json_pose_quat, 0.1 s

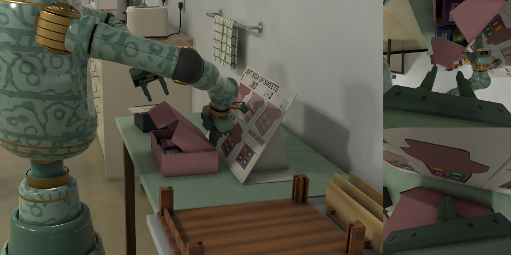R 515 -21 841, -3 37 -93, 33 -87 -36, 0. L 350 51 995, 18 -81 -55, 95 -2 33, 46. Base. Camera 41 -1600 1412, 24 92 -30, 97 -24 1
{"right": {"position": [0.515, -0.021, 0.841], "rotation": [0.189, -0.967, -0.169, -0.018], "gripper": 0.000}, "left": {"position": [0.350, 0.051, 0.995], "rotation": [0.419, 0.679, 0.562, -0.217], "gripper": 0.046}, "base": [0.000, 0.000, 0.000]}

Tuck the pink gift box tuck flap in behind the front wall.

{"right": {"position": [0.514, -0.021, 0.840], "rotation": [0.190, -0.967, -0.169, -0.017]}, "left": {"position": [0.352, 0.050, 0.995], "rotation": [0.420, 0.675, 0.566, -0.218]}}
